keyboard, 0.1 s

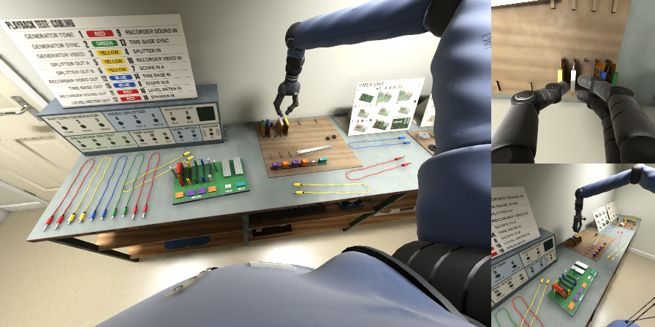R 216 552 800, 0 100 -1, -99 -1 -13, 13, tips 0 -19 176, 15 17 178, -15 17 178. Base. Head -7 52. Camera 711, 0 79 61, 100 0 0

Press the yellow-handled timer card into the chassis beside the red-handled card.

> d7 f6 w5
